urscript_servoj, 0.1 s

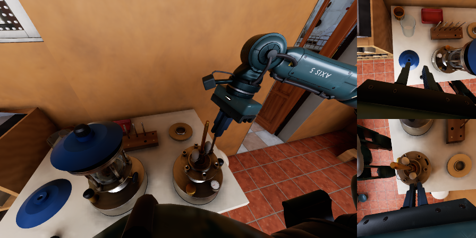R joints 98 64 -74 128 -66 93 -29, 325 -188 236, -3 25 -97, 99 14 0, 7. L joints 129 99 -89 129 -76 99 19, 320 379 289, 40 -12 -91, -26 -96 1, 32. Torso joints 350. Base. Camera 112 -20 488, 75 -18 -64, -23 -97 0
servoj([1.7065, 1.1092, -1.2977, 2.2342, -1.1436, 1.6178, -0.5129]) # right
rq_move(240) # right
servoj([2.2432, 1.7260, -1.5592, 2.2593, -1.3325, 1.7351, 0.3273]) # left
rq_move(182) # left
set_torso([0.350])
set_base([0.000, 0.000, 0.0000])

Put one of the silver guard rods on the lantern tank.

servoj([1.7021, 1.1056, -1.3024, 2.2331, -1.1489, 1.6179, -0.5119]) # right
rq_move(255) # right
servoj([2.2426, 1.7245, -1.5598, 2.2585, -1.3330, 1.7344, 0.3278]) # left
